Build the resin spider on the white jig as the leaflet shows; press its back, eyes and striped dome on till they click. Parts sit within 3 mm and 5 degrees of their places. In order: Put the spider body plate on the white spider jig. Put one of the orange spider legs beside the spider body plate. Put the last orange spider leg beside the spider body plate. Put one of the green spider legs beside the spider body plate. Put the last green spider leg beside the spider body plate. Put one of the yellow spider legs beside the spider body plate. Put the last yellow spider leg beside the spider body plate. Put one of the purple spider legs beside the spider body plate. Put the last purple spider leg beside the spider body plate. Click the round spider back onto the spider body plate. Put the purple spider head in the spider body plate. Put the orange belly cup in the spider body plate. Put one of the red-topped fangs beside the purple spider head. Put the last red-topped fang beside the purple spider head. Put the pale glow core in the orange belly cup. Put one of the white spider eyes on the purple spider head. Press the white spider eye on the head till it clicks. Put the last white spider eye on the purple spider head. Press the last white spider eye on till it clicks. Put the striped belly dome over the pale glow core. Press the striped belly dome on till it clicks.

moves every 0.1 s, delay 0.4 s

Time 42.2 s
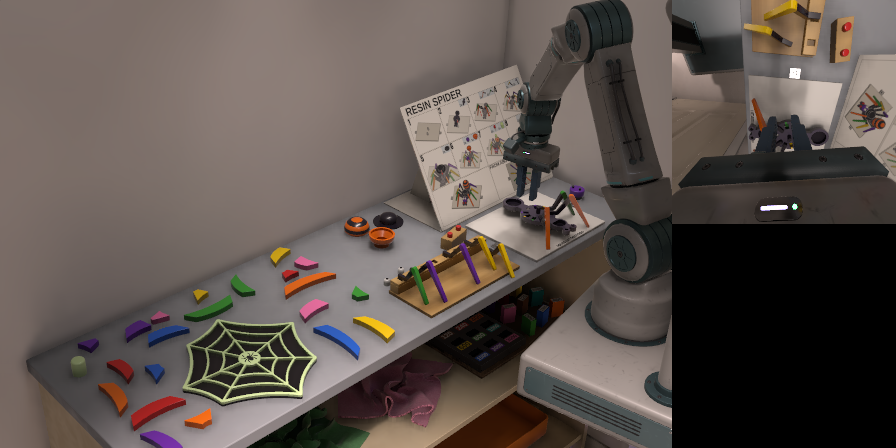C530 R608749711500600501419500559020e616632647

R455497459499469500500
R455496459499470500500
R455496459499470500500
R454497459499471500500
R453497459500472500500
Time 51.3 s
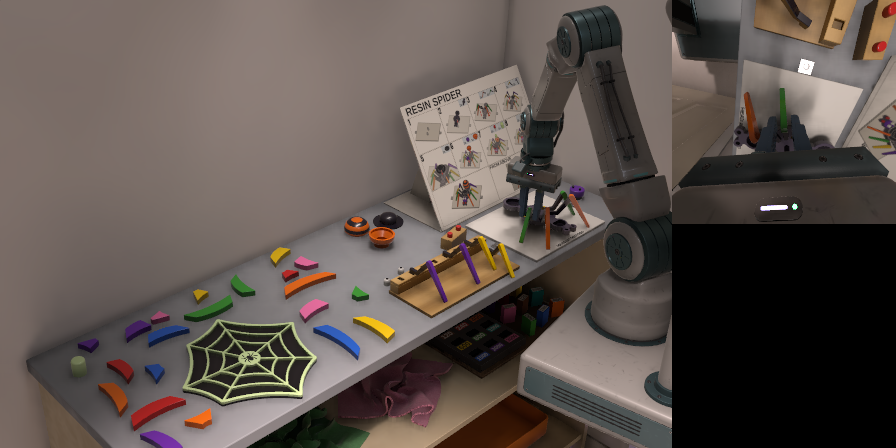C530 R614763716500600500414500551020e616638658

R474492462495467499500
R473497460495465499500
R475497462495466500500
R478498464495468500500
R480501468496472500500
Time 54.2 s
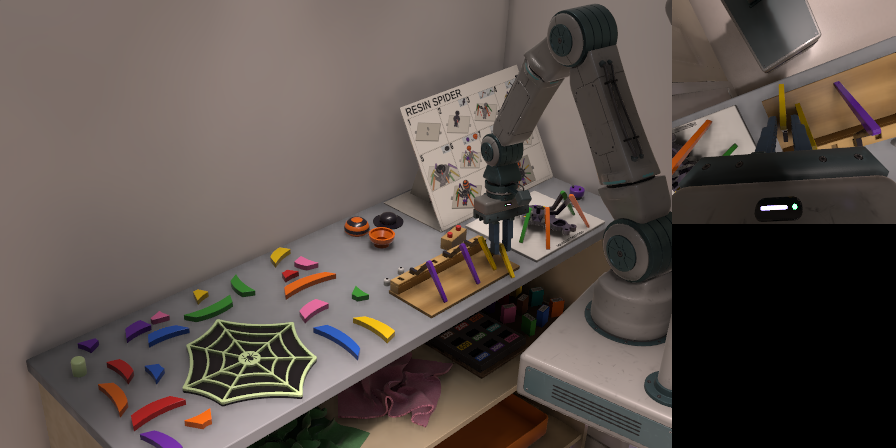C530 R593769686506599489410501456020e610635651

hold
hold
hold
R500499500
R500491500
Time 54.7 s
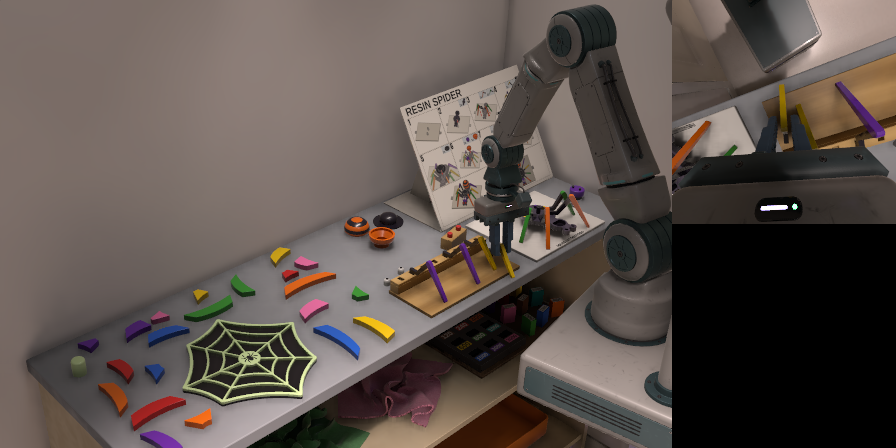C530 R593769686506599489410501456008e610636652

R499482502500499500500
R497475512500493500500
R494473525499484501500
R490479540498475501500
R488487551498469501500
R488494555499465501500
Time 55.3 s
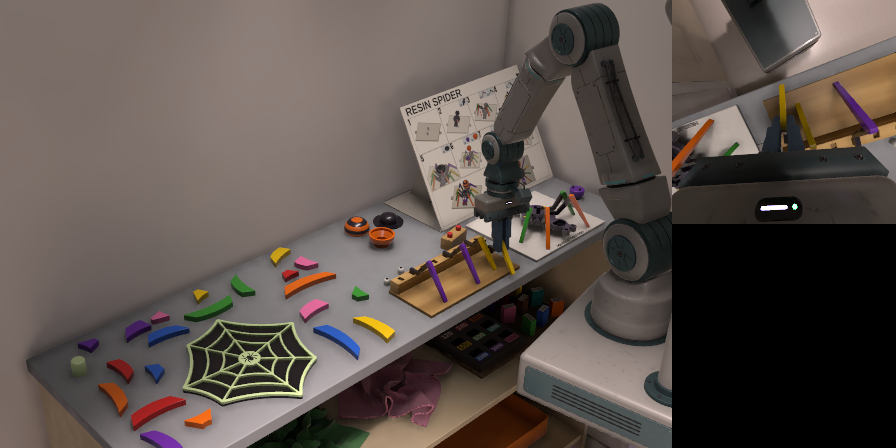C530 R593766686506599489410501456008e611634649

R492495554499463502500
R499495552499462503500
R506495550499461503500
R515495547500460503500
R523495543500460504500
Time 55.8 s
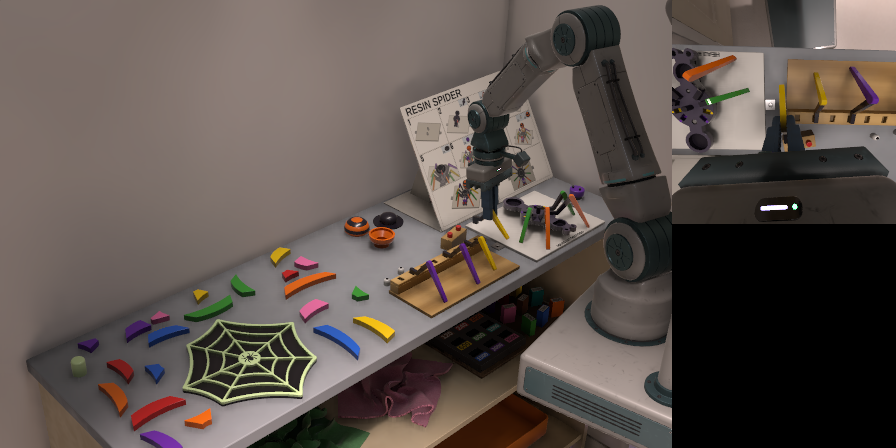C530 R589757706509599490437497422008e613638656

R532495537500460504500
R539495531500461504500
R545495523500461504500
R549495517500462504500
R550497513501465504500
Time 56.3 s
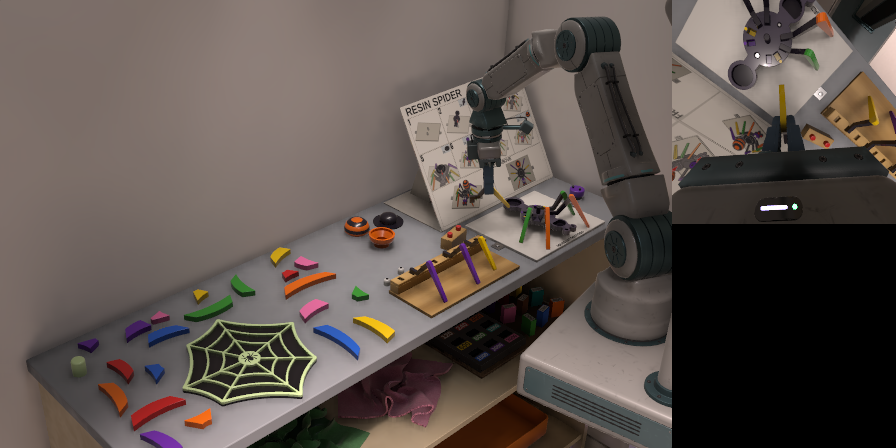C530 R593754731509599494501494400008e620646669

R547499509501470504500
R542503507500475503500
R536509506500480503500
R523517504500487502500
R511521501500493501500
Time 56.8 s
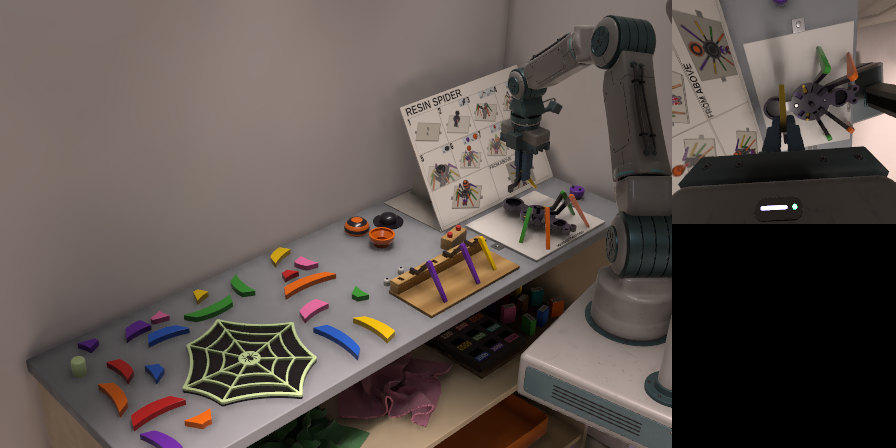C530 R616752742504600499563496422008e638647672

R502519500500497500500
R500513500
R500507500
hold
hold
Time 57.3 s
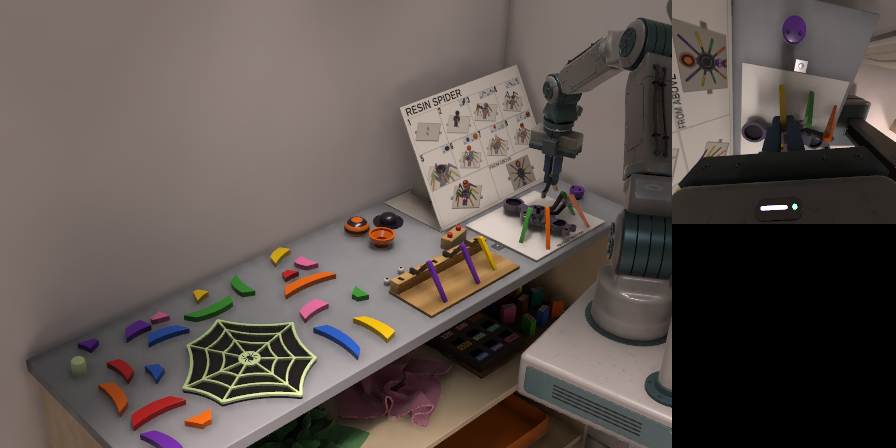C530 R631758744500600499583500445008e650650674

hold
hold
R500500500500499500500
hold
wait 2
R500501499
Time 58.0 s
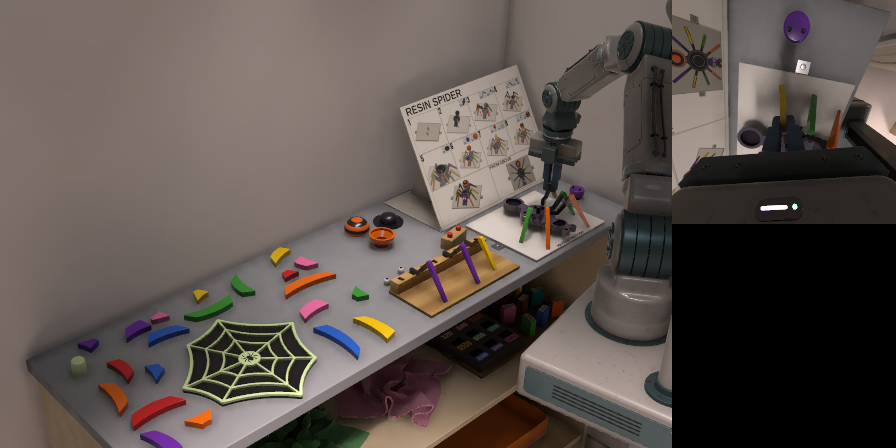C530 R631762744500600499584499445008e650651676

R500503498500501500500
R500504498
R500505499
R500505500
R500504500
R500504500
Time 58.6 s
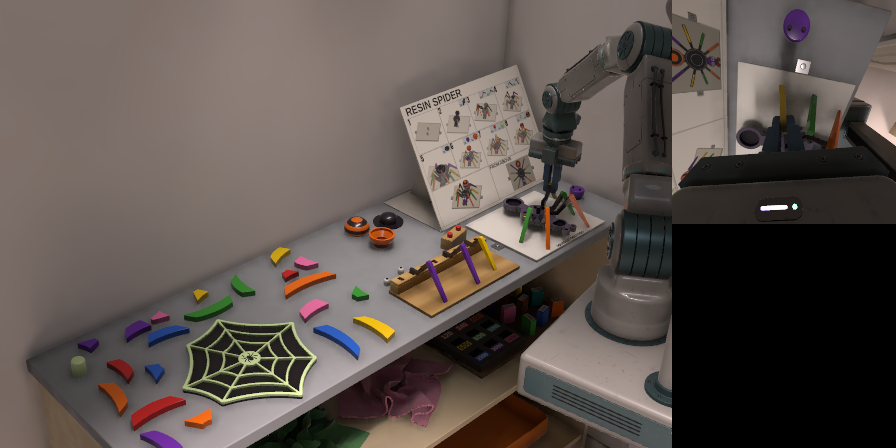C530 R631762744500600499584500445008e650651676

R500504500
R500505500501500500500
R500504500
R500503500
hold
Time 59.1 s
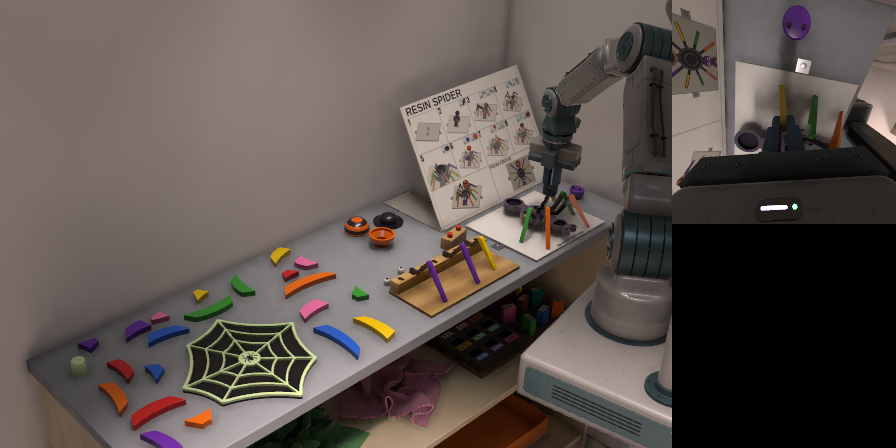C530 R631765744500600499584500445008e650652677

hold
hold
R500501500500500500512
hold
hold
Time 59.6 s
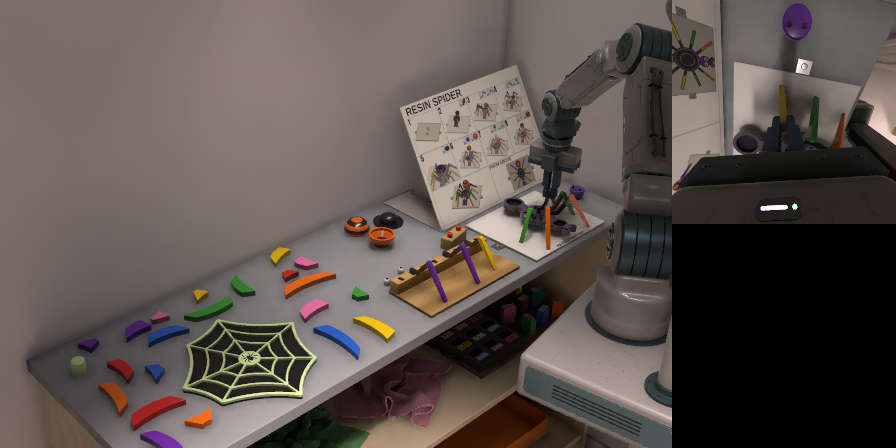C530 R631766744500600500584500445008e650653677

hold
R499498500
R499491500
R499482499500501500500
R495472493500506500500
R488467486500513500500
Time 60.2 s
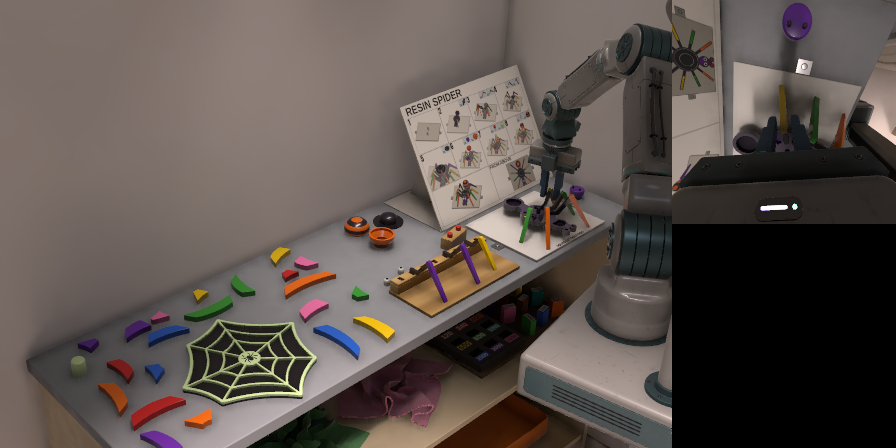C530 R631766744500600500584500445020e650653677

R477473473500522500500
R469483463500530500500
R465491458499535500500
R465494460499538500500
R467495461499539500500
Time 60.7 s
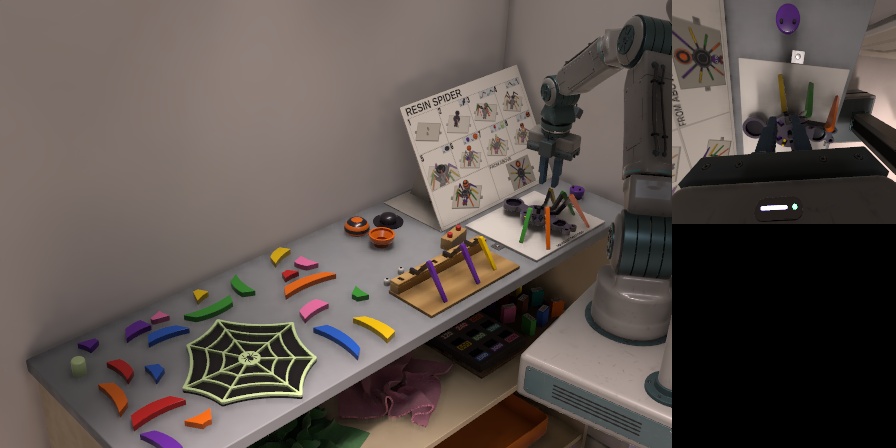C530 R628755740500600500576500436020e648647672

R467495462500539500500
R468495462500540500500
R468495462499540501500
R468495462499539501500
R467495462499538500500
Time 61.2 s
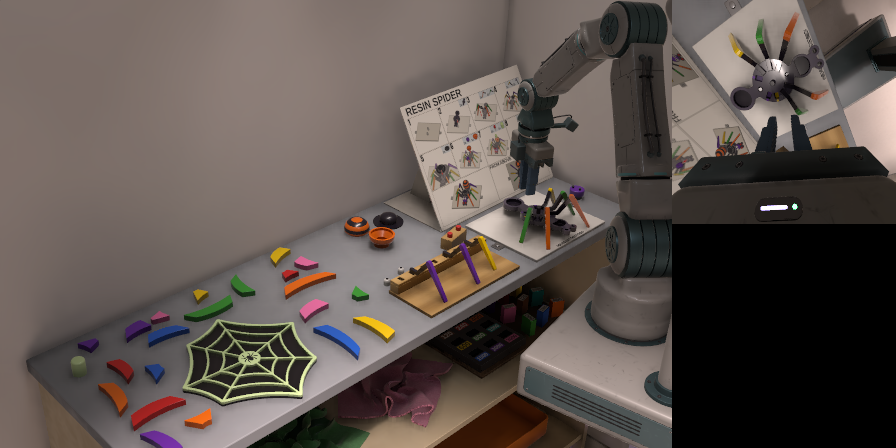C530 R611751721500600500524500403020e635636659

R468496463499535500500
R469497465499531500500
R473500467500526500500
R476505472500521500500
R484513481500515500500
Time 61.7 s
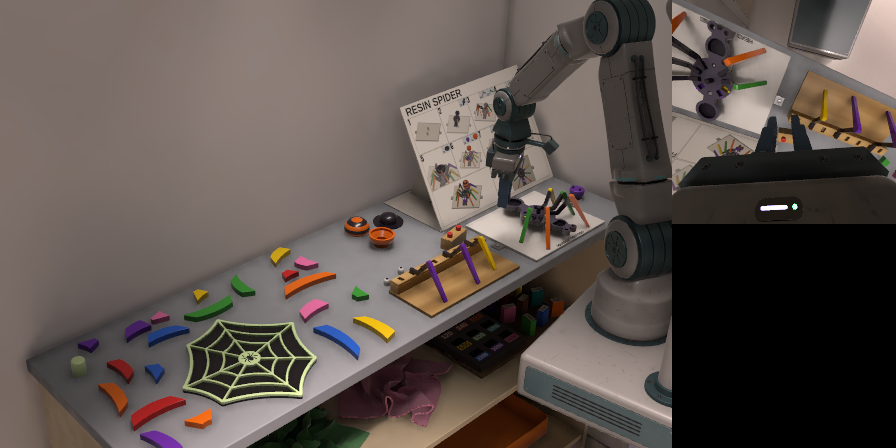C530 R594748702500600500457500410020e624629646

R493519491499510500500
R498518498
R500512500
R500506500500500500500
R500503500
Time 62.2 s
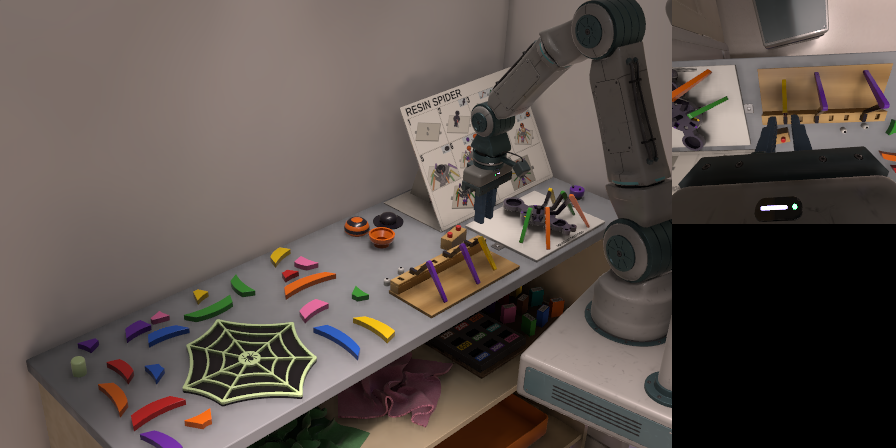C530 R582751688500600500427500432020e618628639

hold
hold
hold
hold
hold
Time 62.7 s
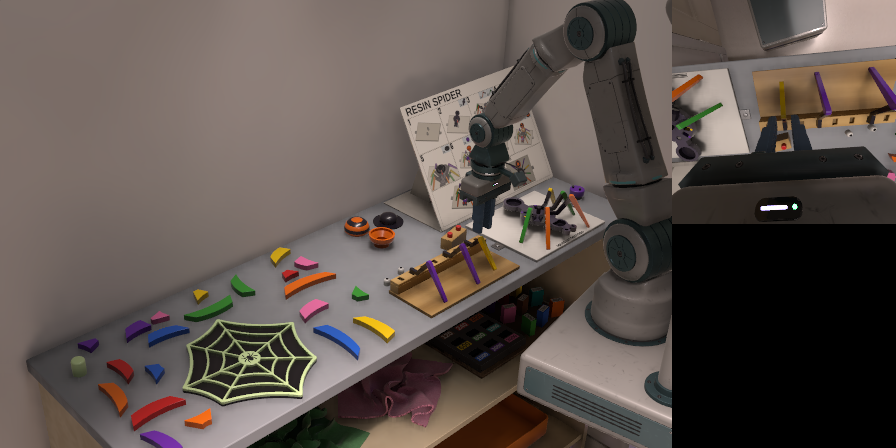C530 R582756688500600499425500434020e615630642

R501507500
R501514500500501500500
R501521500
R500522501
R500518500
R500512500
R500506500
hold
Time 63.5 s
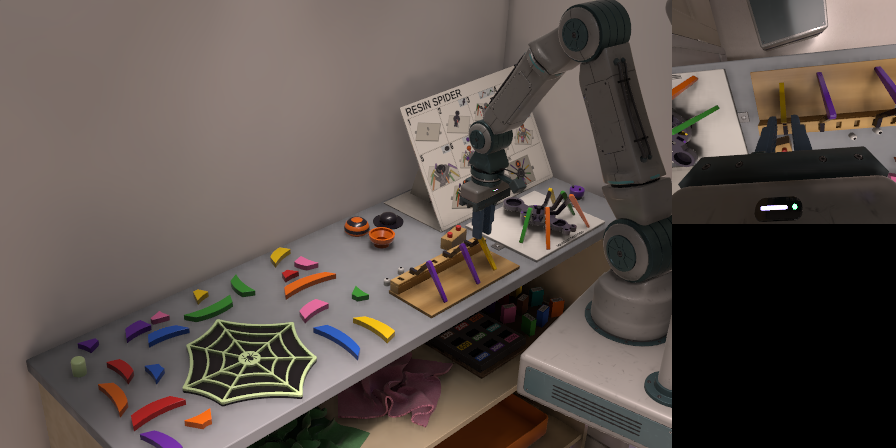C530 R582760688500600499424500435020e613631645

hold
hold
R500499500500500501480
hold
R500500500
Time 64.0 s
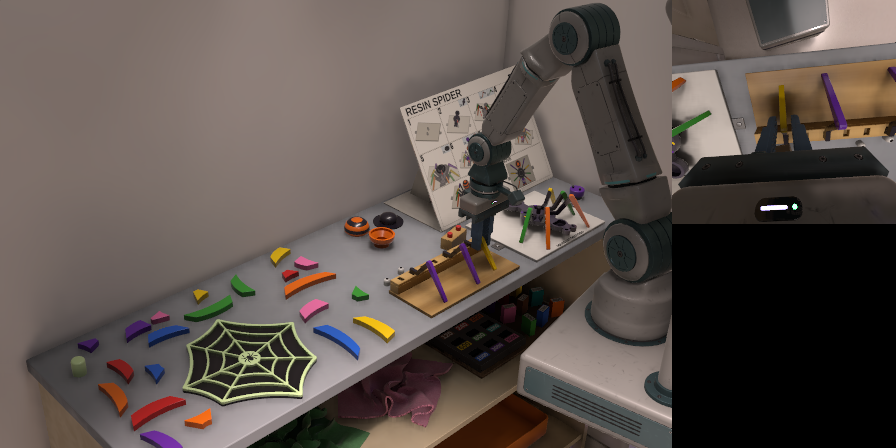C530 R582766688500600499424500435020e611634649

hold
R500496500
R500487500
R502478503501506500500
R506472508500516500500
R511475516500527500500
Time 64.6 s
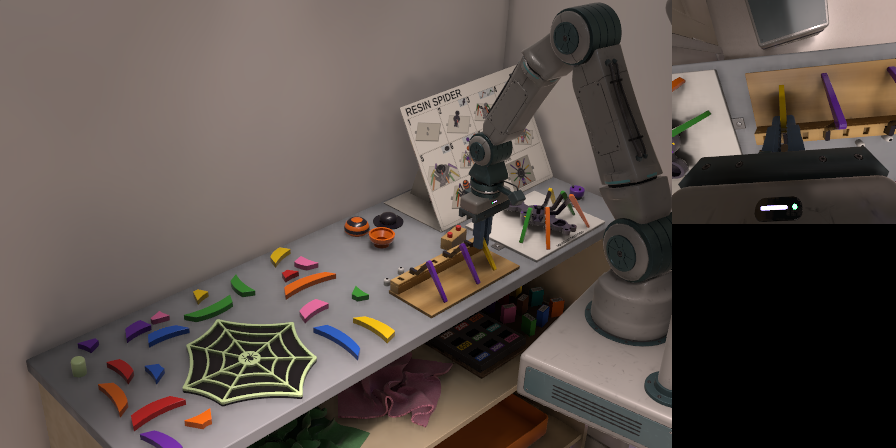C530 R582766688500600499424499435008e611634649

R517483524499536500500
R520492529499541499500
R521496530500542499500
R520497528500542500500e500505510
R519497527500543500500e500505510
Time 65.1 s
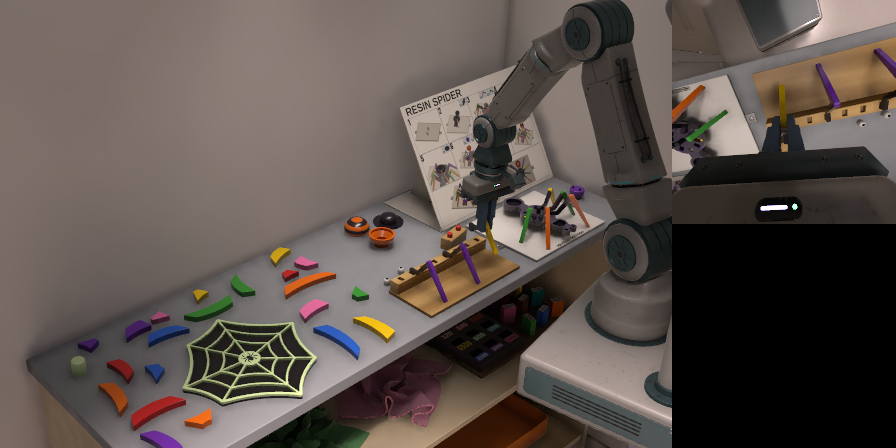C530 R585756692499600500413500451008e615630643

R520497527500543500500
R519497527500542500500
R519497527501540500500
R519497527500538500500
R517502525500533500500
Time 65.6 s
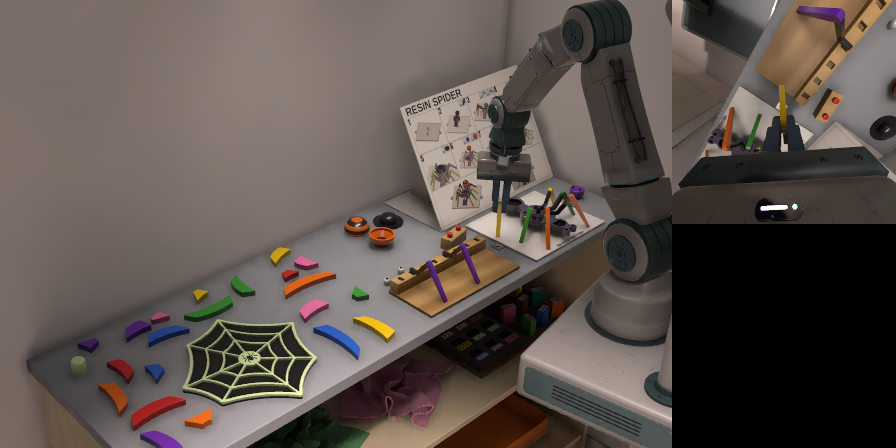C530 R595753706500600500402500522008e615632647

R515509521500528500500
R511517515500521499500
R505521508500514500500
R501519502501507500500
R500514499
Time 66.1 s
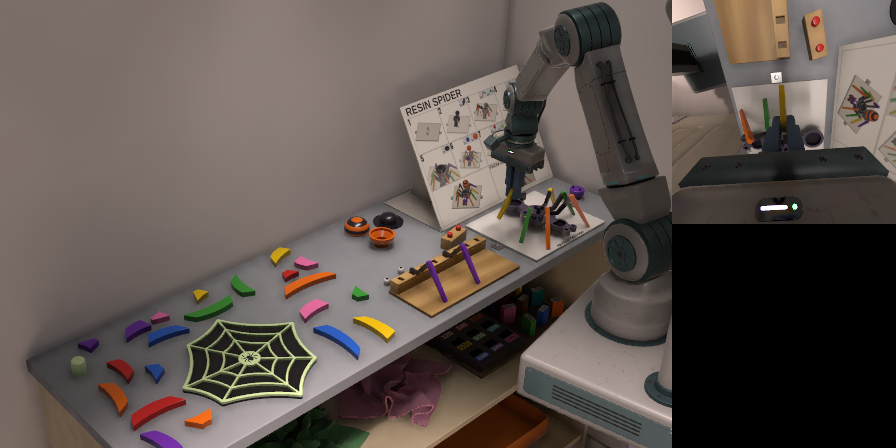C530 R604752719500600500438500579008e613636653

R500508499
R500505500500500500500
hold
hold
hold
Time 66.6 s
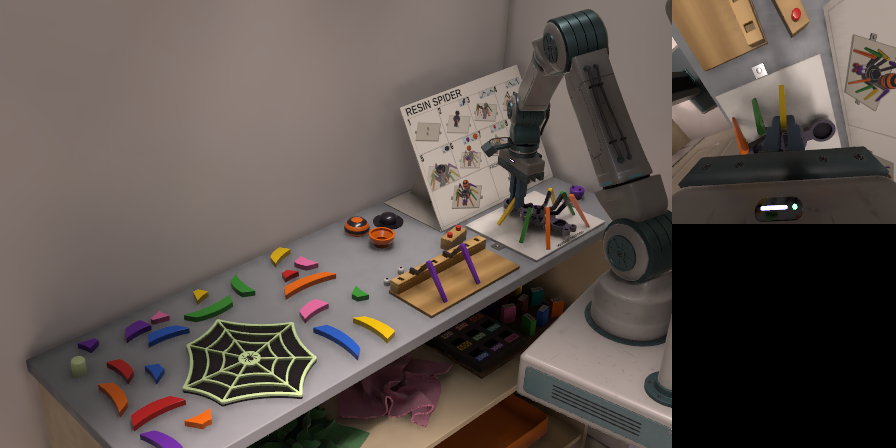C530 R607760723500600500458500591008e610641659

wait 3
R500501500499500500500
R500503501
R500504502
R500504501
R500504500
R500505500
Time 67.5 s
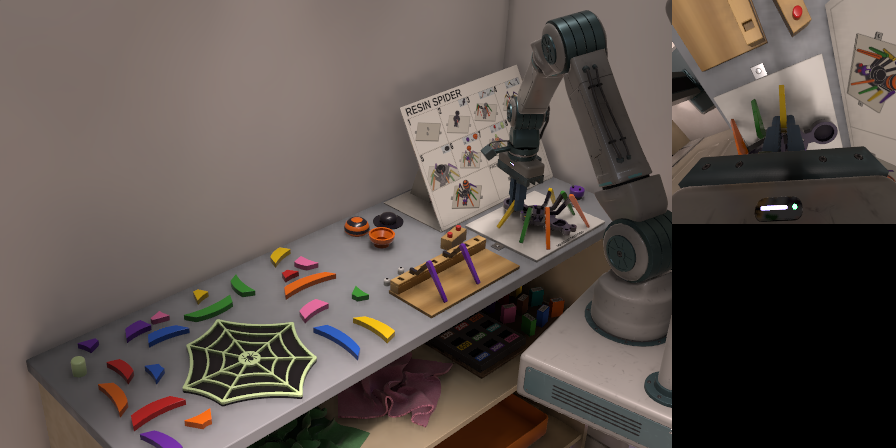C530 R607762723500600500458500591008e610641660

R500505500
R500504500
R500503500
R500504500
hold
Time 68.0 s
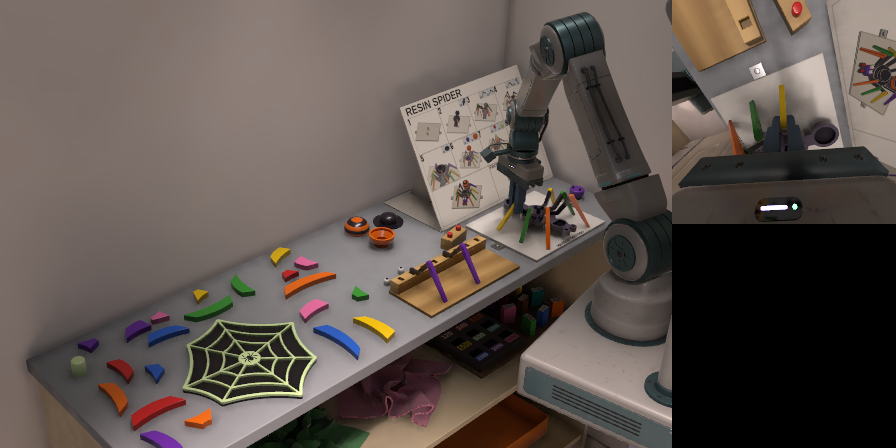C530 R607764723500600499458501591008e609643661

hold
hold
R500501500500500500512
hold
hold
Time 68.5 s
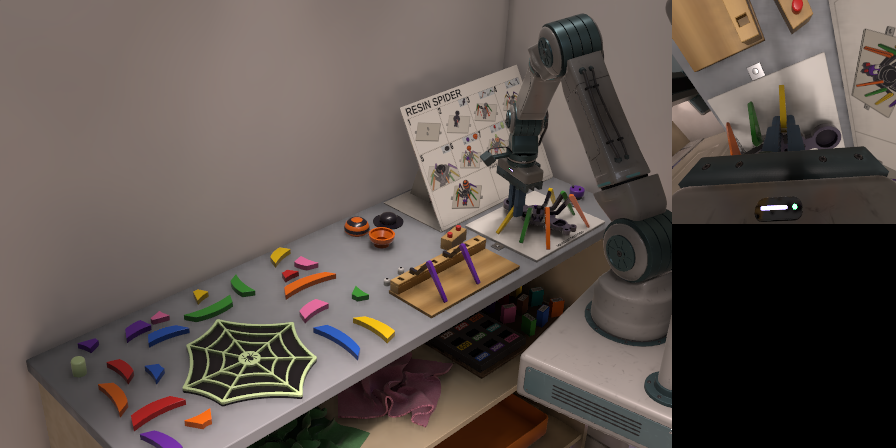C530 R607766723500600499458501591008e609644662

hold
R500499500
R500492500
R499483499
R495472494500493500500
R490466487500484500500
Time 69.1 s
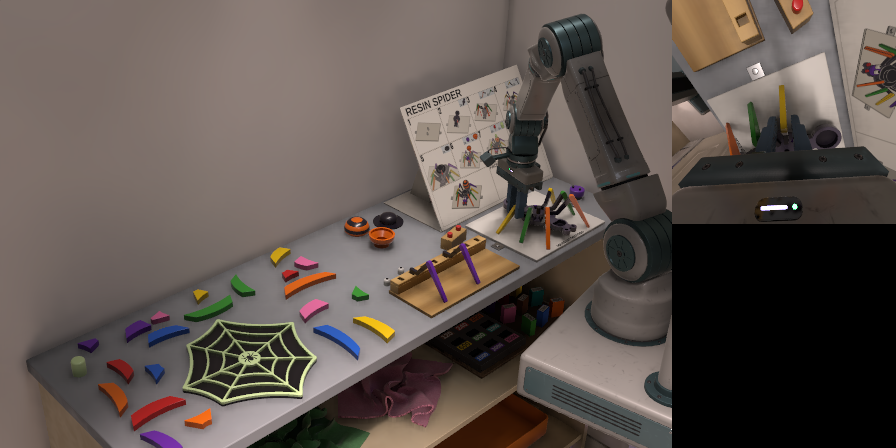C530 R607766723500600499458501591020e609644662

R482470476500473500500
R474479466500465500500
R471488462500460500500
R471491463500458500500
R473492465500457500500
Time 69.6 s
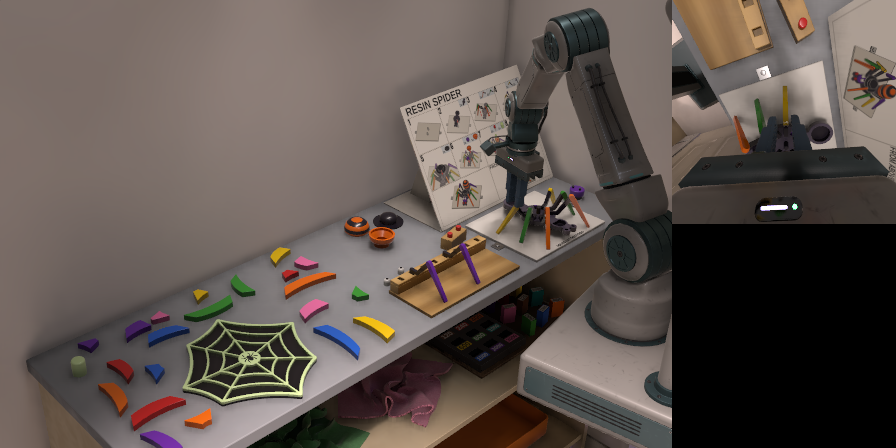C530 R605756721500600499449501586020e610639656

R473492465500457500500
R473492465500457500500
R473492465499457499500
R473492465499459499500
R474493466500462500500
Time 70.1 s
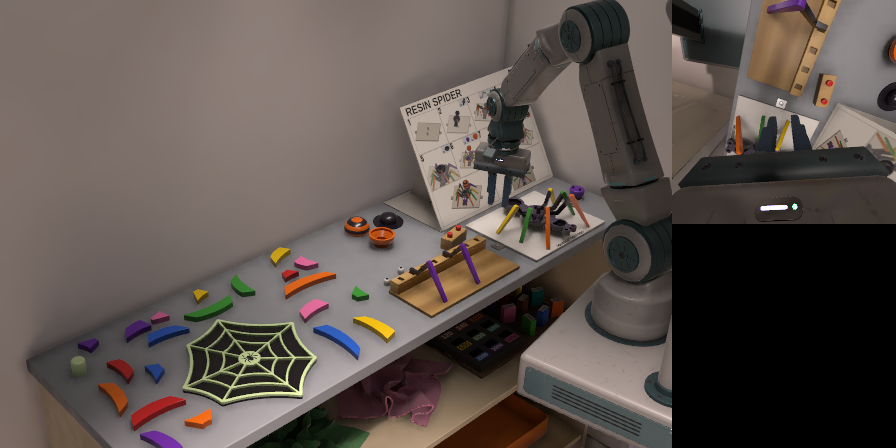C530 R592749704500600500406500534020e614630643

R476496468500468500500
R478501471500473500500
R483510479499480500500
R491517488499486500500
R497518496500493500500
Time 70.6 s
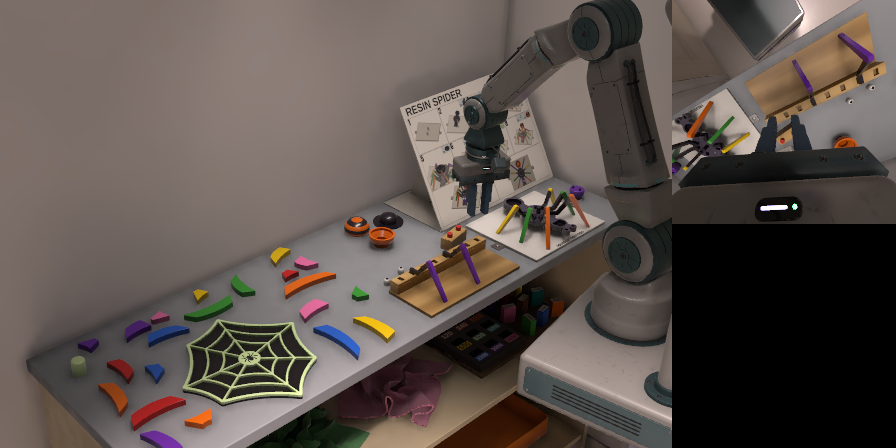C530 R578745686501600500407501463020e615626634

R499514499500497500500
R500507500
R500504500
hold
hold
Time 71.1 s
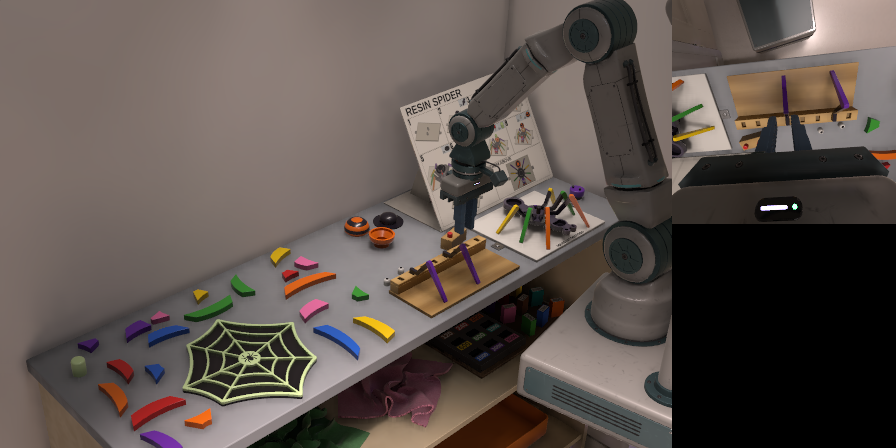C530 R571750677501600500424501435020e612627634

hold
hold
hold
R500506499
R500513497500500501500
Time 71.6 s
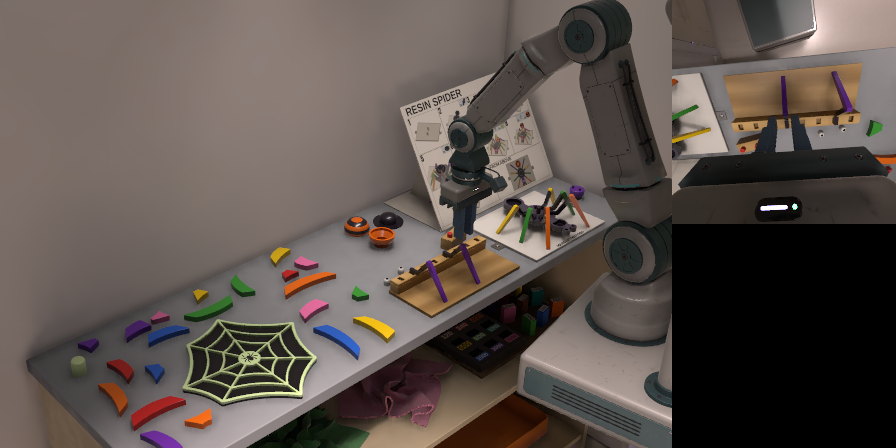C530 R571752677501600500424501434020e611628635

R500520497
R500522499
R500519500
R500513500
R501506500
hold
R500500500
